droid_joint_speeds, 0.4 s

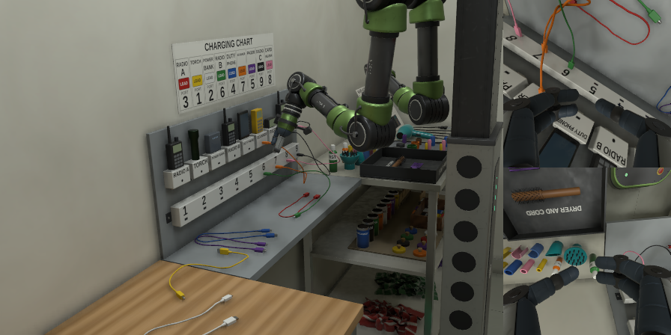R joints 44 -12 126 -20 -77 -131, 338 -489 218, 23 1 -97, 0 100 1, 21, tips 0 -19 129, 12 19 131, -12 19 131. L joints -32 2 111 -31 -111 -39, 504 33 222, 53 -20 -83, -26 89 -38, 21, tips 0 19 129, 12 -19 130, -12 -19 131. Torso joints 816. Base. Camera -281 1555 646, 48 -83 -27, -87 -49 -6

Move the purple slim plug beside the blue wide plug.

[0.00, 0.00, 0.00, 0.00, 0.00, 0.00, 0.83, 0.000, 0.000, 0.000, 0.000, 0.000, 0.000, 0.000, 0.000, 0.000, 0.26, -0.25, 0.06, 0.55, 0.00, 1.38, 0.83, 0.000, 0.000, 0.000, 0.000, 0.000, 0.000, 0.000, 0.000, 0.000, 0.000, 0.000, 0.000, 0.000]
